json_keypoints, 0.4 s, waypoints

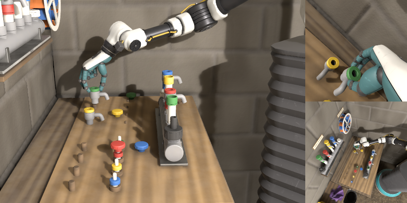R 399 -681 132, 0 -1 -100, 81 -58 1, 28, tips 15 25 124, 24 68 125, 6 68 125, -9 41 57, -21 41 52. Base. Camera 1243 394 552, -69 -64 -33, -68 73 0
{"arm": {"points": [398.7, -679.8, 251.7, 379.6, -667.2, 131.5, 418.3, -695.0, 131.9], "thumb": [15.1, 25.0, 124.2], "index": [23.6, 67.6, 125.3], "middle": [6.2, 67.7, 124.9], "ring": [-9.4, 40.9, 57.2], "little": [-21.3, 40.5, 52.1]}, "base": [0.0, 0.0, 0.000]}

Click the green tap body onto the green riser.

{"arm": {"points": [417.7, -584.8, 292.5, 403.9, -575.4, 172.5, 430.6, -595.0, 172.5], "thumb": [17.0, 49.6, 116.4], "index": [21.7, 54.0, 121.5], "middle": [6.0, 56.3, 120.8], "ring": [-10.0, 42.5, 55.7], "little": [-21.4, 41.8, 51.0]}, "base": [0.1, 0.0, 0.000]}
